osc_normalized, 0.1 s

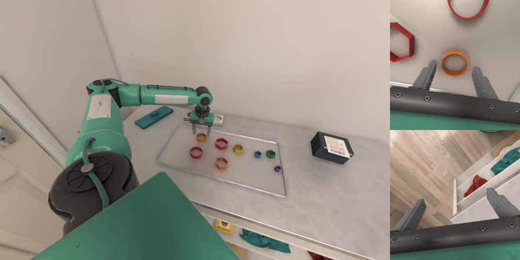R 430 -444 265, 0 0 -100, 0 100 0, 110. L 509 456 47, -1 0 -100, -55 84 0, 64. Base. Head 48 41. Camera 110 63 552, 51 56 -65, 74 -67 0

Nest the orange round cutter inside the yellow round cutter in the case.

[0.000, 0.000, 0.000, 0.000, 0.000, 0.000, -1.00, -0.003, 0.001, -0.027, 0.000, 0.000, 0.000, -0.17, 0.000, 0.000, 0.000, 0.000, 0.000]
